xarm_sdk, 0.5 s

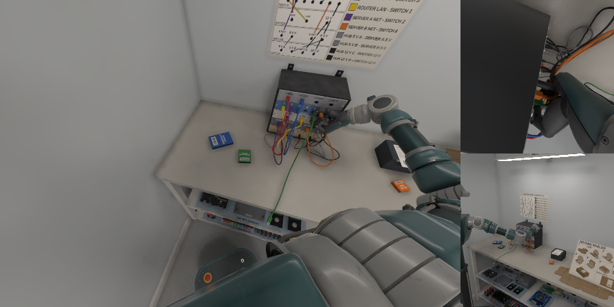R 471 -530 173, 83 55 -6, -12 7 -99, 0, tips 17 36 106, 19 55 107, 6 45 63, -10 43 56, -22 42 51. Base. Camera 116 -32 632, 54 -21 -82, -37 -93 0
arm.set_servo_cartesian([470.7, -529.9, 173.3, -93.6, 7.5, -56.8])
arm.set_gripper_position(0)
arm.move_thumb(16.7, 36.2, 105.9)
arm.move_index(18.8, 54.9, 107.5)
arm.move_middle(6.5, 45.2, 62.8)
arm.move_ring(-9.9, 43.3, 55.5)
arm.move_little(-21.8, 41.8, 50.6)
base.move(0.0, 0.0, 0.0)

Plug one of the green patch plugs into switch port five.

arm.set_servo_cartesian([472.3, -530.7, 174.7, -93.4, 7.1, -56.7])
arm.move_thumb(20.1, 53.1, 95.9)
arm.move_index(22.4, 39.3, 96.9)
arm.move_ring(-10.0, 43.4, 55.1)
arm.move_little(-21.2, 41.1, 51.0)
base.move(0.2, 0.0, 0.0)
